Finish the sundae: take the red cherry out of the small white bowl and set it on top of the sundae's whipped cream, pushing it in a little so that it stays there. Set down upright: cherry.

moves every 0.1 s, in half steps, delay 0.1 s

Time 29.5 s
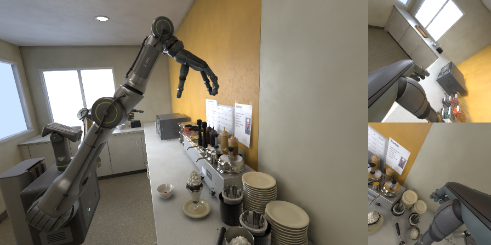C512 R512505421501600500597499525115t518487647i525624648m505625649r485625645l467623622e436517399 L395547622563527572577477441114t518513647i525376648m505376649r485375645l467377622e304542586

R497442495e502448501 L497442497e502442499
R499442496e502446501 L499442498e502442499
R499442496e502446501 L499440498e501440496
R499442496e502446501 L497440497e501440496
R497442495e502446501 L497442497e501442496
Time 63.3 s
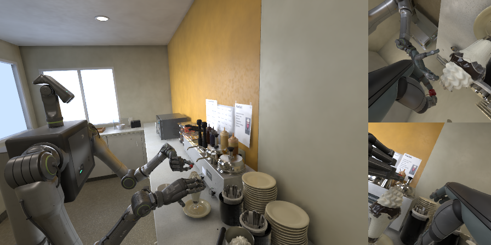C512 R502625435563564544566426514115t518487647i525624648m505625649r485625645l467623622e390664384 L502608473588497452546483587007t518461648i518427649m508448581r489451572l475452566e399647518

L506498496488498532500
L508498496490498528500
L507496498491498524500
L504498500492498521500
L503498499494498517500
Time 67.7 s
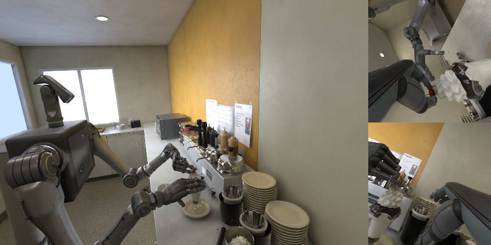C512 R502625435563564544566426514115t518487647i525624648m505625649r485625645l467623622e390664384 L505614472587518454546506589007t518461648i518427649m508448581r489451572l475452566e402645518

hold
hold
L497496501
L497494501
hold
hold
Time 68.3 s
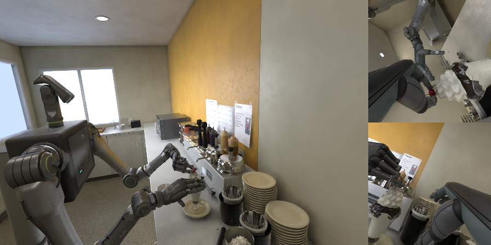C512 R502625435563564544566426514115t518487647i525624648m505625649r485625645l467623622e390664384 L506614472587518454546506589007t518461648i518427649m508448581r489451572l475452566e402645518

hold
Lt499497499i500503499
Lt500499500i500501500
Lt500501500i500499500
hold
Lt500501500i500499500
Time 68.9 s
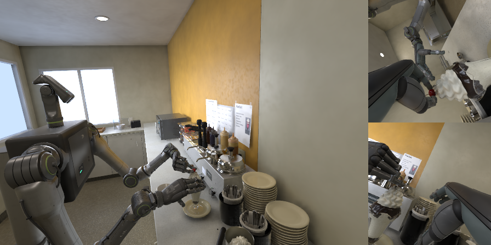C512 R502625435563564544566426514115t518487647i525624648m505625649r485625645l467623622e390664384 L506613472587518454546506589008t518462648i518426649m508448581r489451572l475452566e402645518

Li500499500
Lt500503500i499497500
hold
Lm500500502r500500502l500500501
Lt500501500m500500503r500501503l500500502
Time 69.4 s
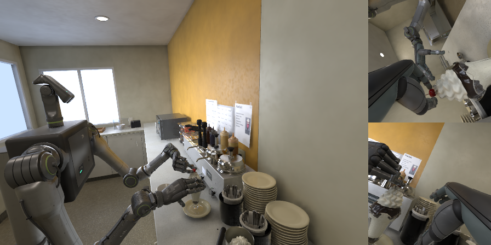C512 R502625435563564544566426514115t518487647i525624648m505625649r485625645l467623622e390664384 L506613472587518454546506589012t518466648i518423649m508448581r489451572l475452566e402645518

Lt500501500i500499500r500502504
Lm500500503r500501503l500500502
Lr500500503l500500502
Lm500500503
Ll500501501
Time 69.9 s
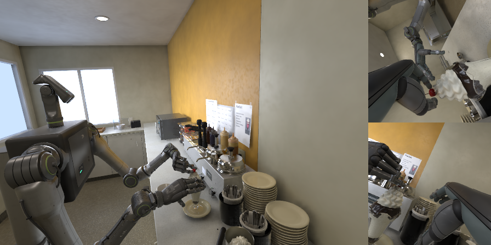C512 R502625435563564544566426514115t518487647i525624648m505625649r485625645l467623622e390664384 L506613472587518454546506589014t518466648i518422649m508448586r489452577l474452569e402645518

Lm499500502l500501501
Lt500502500i500498500
L493496502t500505500i500495500l501500501
L488494504t500509500i500492500l501500501
L479492509t500510500i500490500
L474492514t500511500i499489500
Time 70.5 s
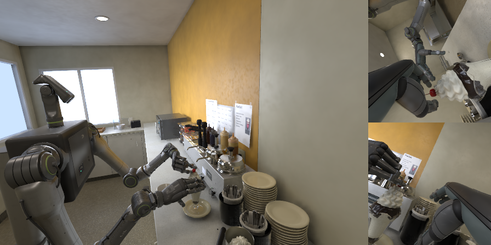C512 R502625435563564544566426514115t518487647i525624648m505625649r485625645l467623622e390664384 L505613473587518454546506589024t518473648i518415649m507448588r489452578l475453571e402645519

L466490517t500508500i499492500
L461488520
L456484522500504500500i500498500
L451484524500508500500
L450486526500512500500
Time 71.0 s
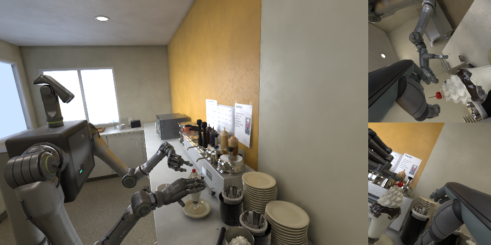C512 R501625435563564544566426514115t518487647i525624648m505625649r485625645l467623622e390664384 L497611477586518453547506588038t518483648i518406649m507448588r489452578l475453571e398647522

L450486526500514500500
L453486523500514500500
L456488520500514500500
L460488517500510500500
L463490514500508500500
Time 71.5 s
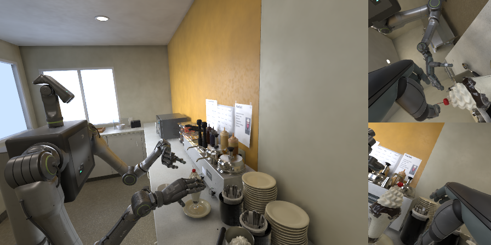C512 R502625435563564544566426514115t518487647i525624648m505625649r485625645l467623622e390664384 L487608482581518445555506583039t518483648i518405649m507448588r489452578l475453571e395647531

L467492514500506500500
L471492510
L480494508
hold
hold
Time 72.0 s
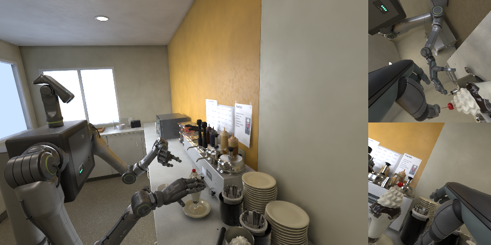C512 R501625435563564544566426514115t518487647i525624648m505625649r485625645l467623622e390664384 L481607484580518442558506581039t518483648i518405649m507448588r489452578l475453571e392648536

hold
hold
hold
hold
hold
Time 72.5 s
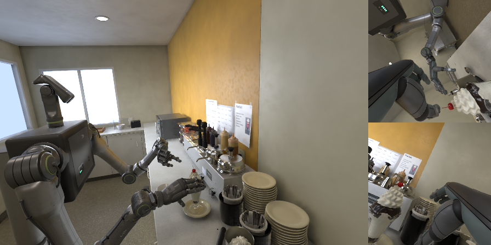C512 R502625435563564544566426514115t518487647i525624648m505625649r485625645l467623622e390664384 L481607484580518442558506581039t518483648i518405649m507448588r489452578l475453571e392648536

hold
hold
hold
hold
hold
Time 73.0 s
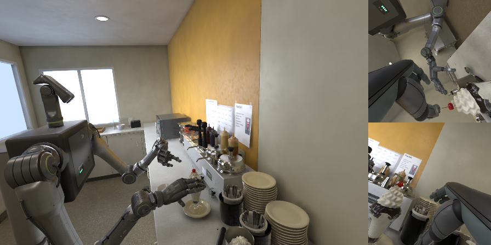C512 R501625435563564544566426514115t518487647i525624648m505625649r485625645l467623622e390664384 L481607484580518442558506581039t518483648i518405649m507448588r489452578l475453571e392648536

done
